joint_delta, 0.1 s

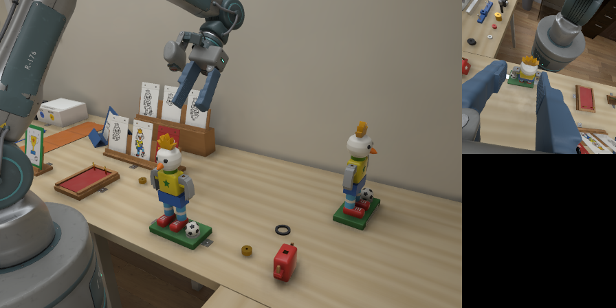R joints -22 27 89 -7 108 -12, 418 126 1070, -60 -37 -71, -55 83 4, 56. Torso joints 108. Camera 258 -709 1329, 29 86 -43, 94 -33 -3

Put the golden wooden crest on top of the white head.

R501480492505481498500
